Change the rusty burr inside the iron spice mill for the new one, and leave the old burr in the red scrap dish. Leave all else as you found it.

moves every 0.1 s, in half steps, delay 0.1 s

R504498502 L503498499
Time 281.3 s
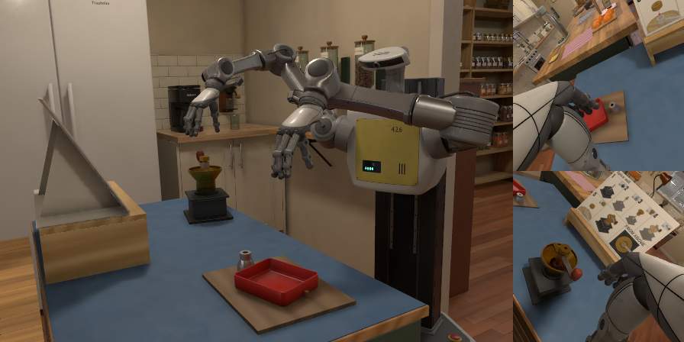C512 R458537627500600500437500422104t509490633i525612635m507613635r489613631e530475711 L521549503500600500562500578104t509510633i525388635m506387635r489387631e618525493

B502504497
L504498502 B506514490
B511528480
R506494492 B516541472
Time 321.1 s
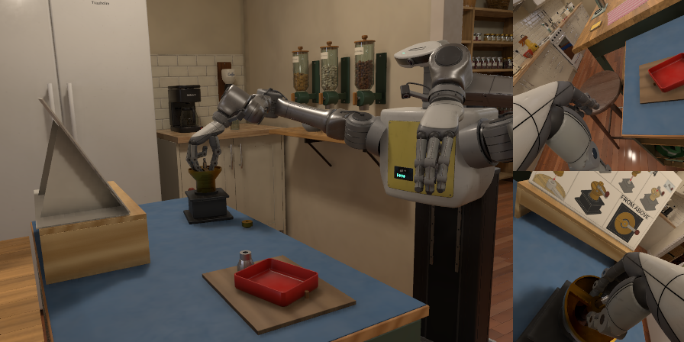C512 R460562584500600500404500472018t516533633i526567635m507567634r489544567e513517677 L580548452500600500550500587104t509510633i525388635m506387635r489387631e674519441

R502486501t501519494r500501497
Rt501520494i498490497m499491497r500501497
Rt502523492i498488496m499490496r500501497
Rt502525490i498486495m500488495r500501497
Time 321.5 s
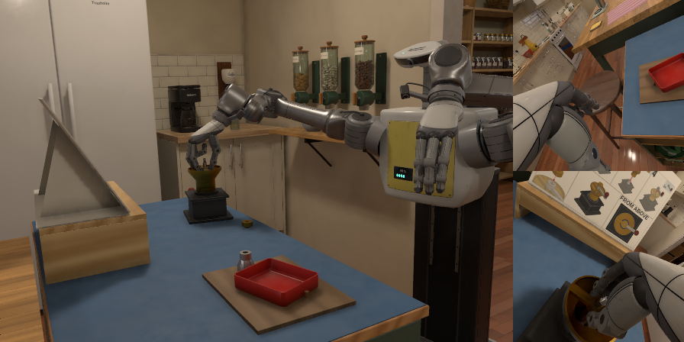C512 R459562584500600500404500472017t516534634i526567635m506567635r489544563e513517677 L580548452500600500550500587104t509510633i525388635m506387635r489387631e674519441

Rt502525491
R502488499t502526491i498485495m500487495r500501498
R502470499t502526491r500501499
R504450499t502526490
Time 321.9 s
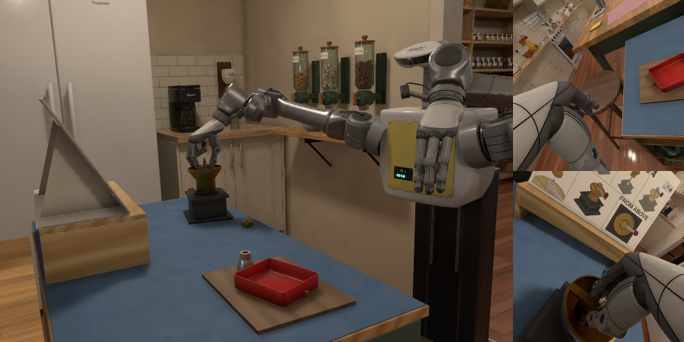C512 R459561584500600500404500472017t516534634i526567635m507566635r489546560e513517677 L580548452500600500550500587104t509510633i525388635m506387635r489387631e674519441

R504434499t502526490r500501500
R504422501t502526490
R502420501t502526490
R502424499t502526490e495480482
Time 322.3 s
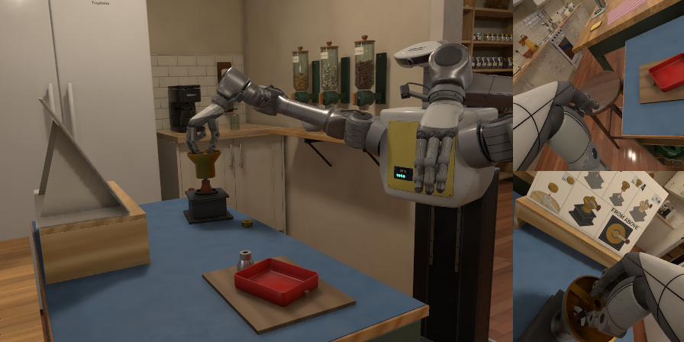C512 R459547584500600500404500472016t516534634i526567635m507566635r489547560e513515676 L580548452500600500550500587104t509510633i525388635m506387635r489387631e674519441

R502426499t502526490
R506428495t502526490
R509442469t502526490
R515466438t502526490
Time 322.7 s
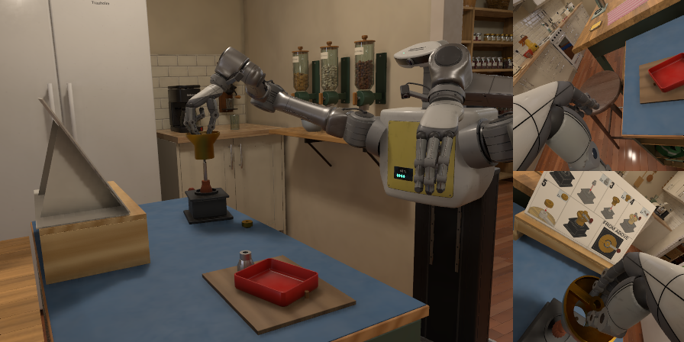C512 R460533583500600500404500472016t516534634i526567635m507566635r489547560e512511672 L580548452500600500550500587104t509510633i525388635m506387635r489387631e674519441

R518510420t502526490
R518550420t502526490
R517578430t502526490
R517586438t502526490
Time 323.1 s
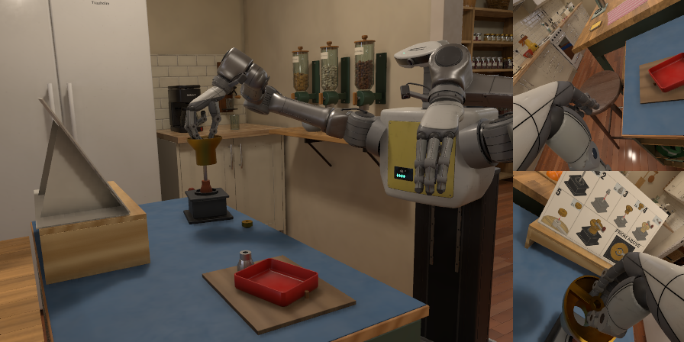C512 R463539567500600501404501472016t516534634i526567635m507566635r489547560e506512660 L580548452500600500550500587104t509510633i525388635m506387635r489387631e674519441

R517588443500498500500t502526490e477530460
R516590440t502526490
R516590440t502526490
R514590446t502526490
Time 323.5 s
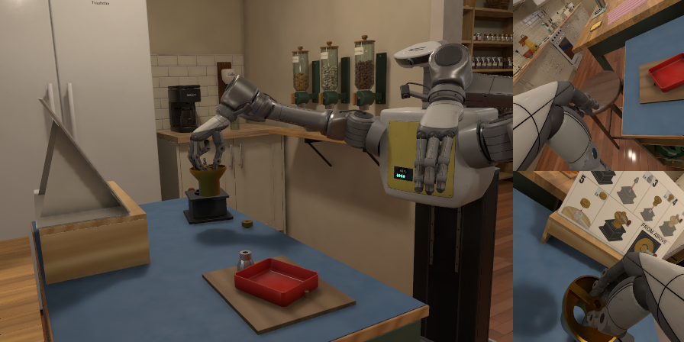C512 R466559554501600501404501471016t516534634i526567635m507566635r489547560e500519651 L580548452500600500550500587104t509510633i525388635m506387635r489387631e674519441

R509582463t502526490
R506572479498498501500t502526490m499487494
R504552493t502526490
R504534499t502526490
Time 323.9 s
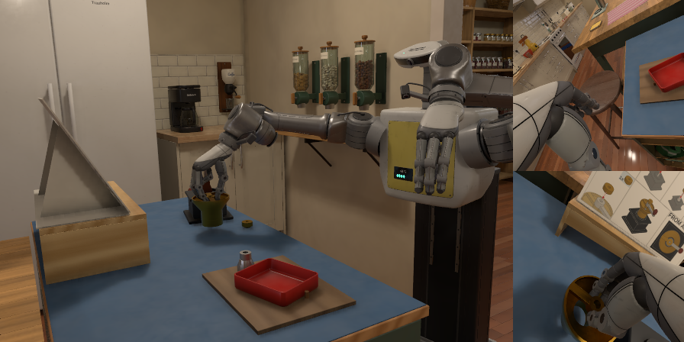C512 R467577546500600501405500470016t516534634i526567635m507566635r489547560e497529644 L580548452500600500550500587104t509510633i525388635m506387635r489387631e674519441

R502514501t502526490
Rt503526490
Rt503526490m499488494
Rt503526490
R501498502t502520493i498489496m499491495
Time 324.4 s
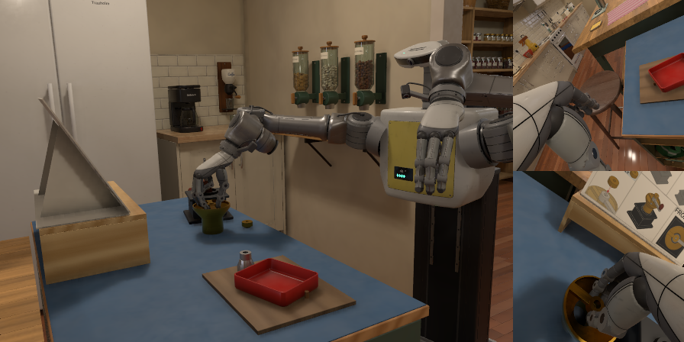C512 R467581546500600500405500470016t516534634i526567635m507566635r489547560e496532644 L580548452500600500550500587104t509510633i525388635m506387635r489387631e674519441

Rt501507498i499496499m500497499
Rt500499500i500501500m501500500
Rm501501500
R502496501i500501500m500501500
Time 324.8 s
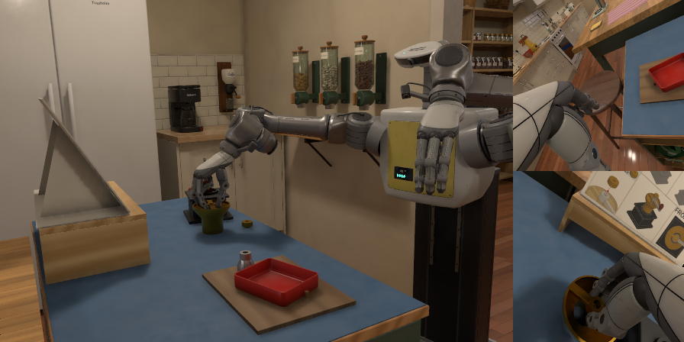C512 R467581546500600500405500470019t516532634i526568636m507567635r489547560e496532644 L580548452500600500550500587104t509510633i525388635m506387635r489387631e674519441

R502482501t500500499i500501500m500501500e500486492
R501464502t500498500i500503500m500503500
R500440513t499494500i500506500m500508500r500499503
R498424527r500497506
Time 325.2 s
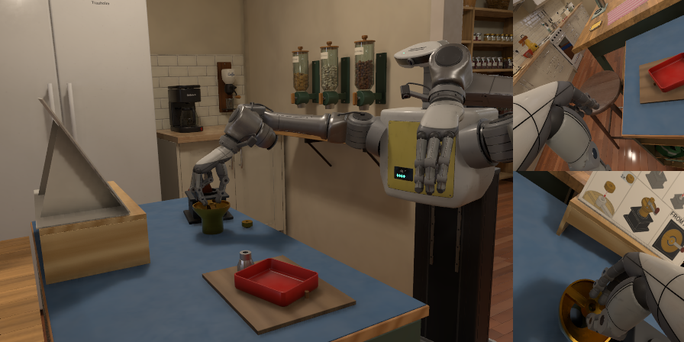C512 R467576546500600500405500470023t515531634i526571636m507569635r489547560e497529644 L580548452500600500550500587104t509510633i525388635m506387635r489387631e674519441

R492424554r500497507
R486434581t500499500i499501500m500501500r500498507
R483442597
R482444599r500500503
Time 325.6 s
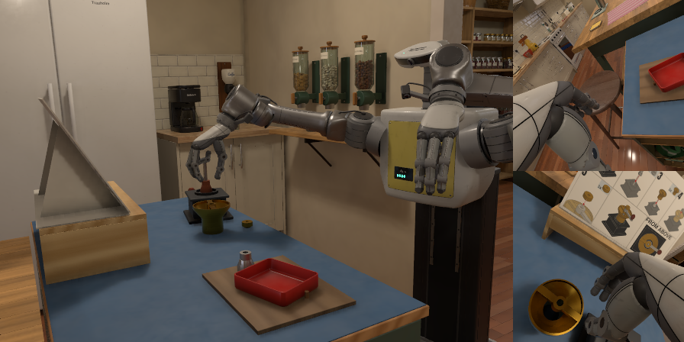C512 R465561559500600500405500470033t515526634i526575636m507575635r489543569e501522654 L580548452500600500550500587104t509510633i525388635m506387635r489387631e674519441

R482448595
R483450589r500500501
R487460571
R491470550
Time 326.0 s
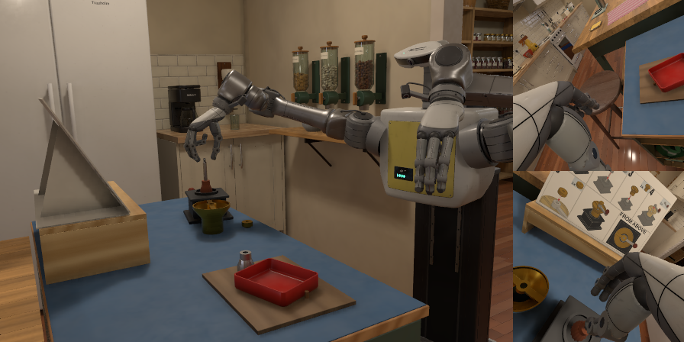C512 R461550579500600500405500470033t515526634i525575636m507575635r489543571e510516671 L580548452500600500550500587104t509510633i525388635m506387635r489387631e674519441

R496484526
hold
hold
hold
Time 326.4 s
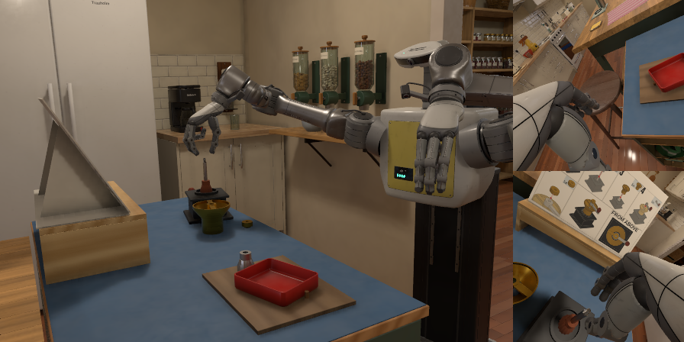C512 R459548584500600500405500470033t515526634i525575636m507575635r489543571e513515675 L580548452500600500550500587104t509510633i525388635m506387635r489387631e674519441

R504516501
R506538502e499506502
R504560501e499508502
R502570501
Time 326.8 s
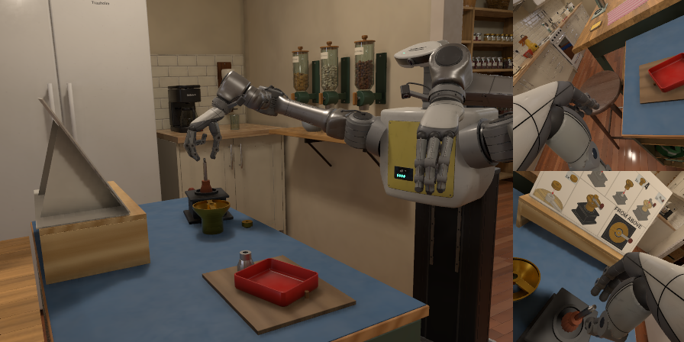C512 R460553584500600500404500470033t515526634i525575636m507575635r489543571e513515676 L580548452500600500550500587104t509510633i525388635m506387635r489387631e674519441

R502570501
R502564501
R502550501
R502534501
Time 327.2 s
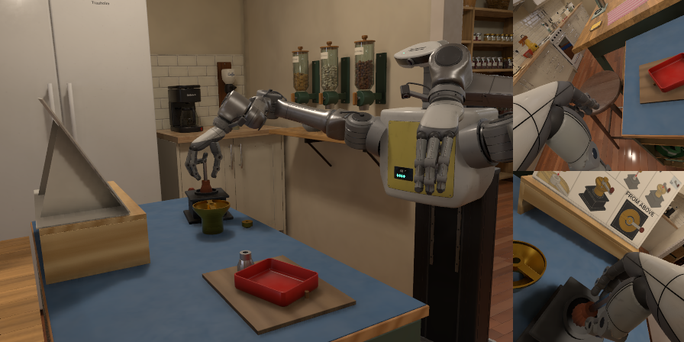C512 R460568584500600500405500470033t515526634i525575636m507575635r489543571e513518677 L580548452500600500550500587104t509510633i525388635m506387635r489387631e674519441

R502514501
hold
hold
R502498501t500503500i500496500m500497500
Rt501506500i500494500m500493500
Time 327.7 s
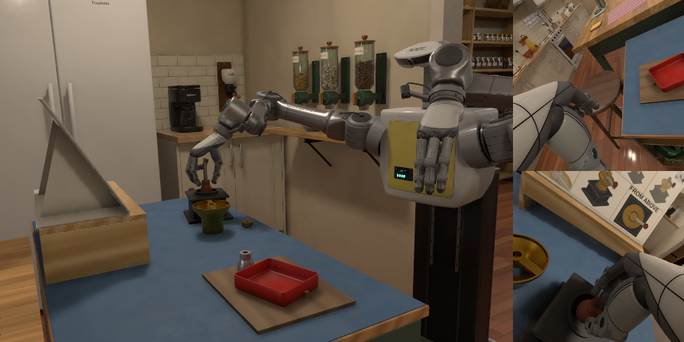C512 R460572584500600500405500470033t515526634i525575636m507575635r489543571e513520677 L580548452500600500550500587104t509510633i525388635m506387635r489387631e674519441

Rt501509500m500490500
Rt501503500i500494500m500495500
Rt500503500i500495500m500496500
Rt500505499i500497499m500497499
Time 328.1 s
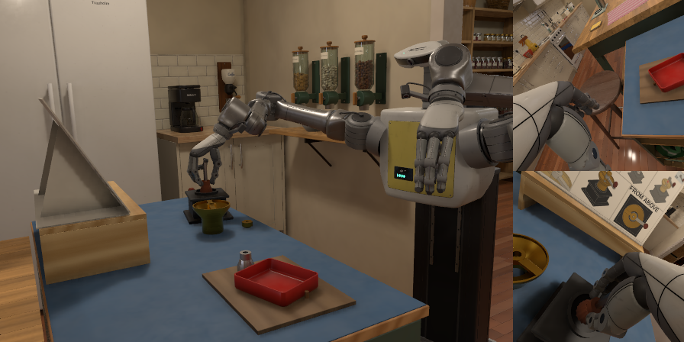C512 R460572584500600500405500470020t515532634i525568636m507568636r489543571e513520677 L580548452500600500550500587104t509510633i525388635m506387635r489387631e674519441

Rt501513496i499495498m500494497r500500497
Rt501517494i499494497m499493496
Rt501515495r500500497
Rt501515496i499493498m499490497r500500497
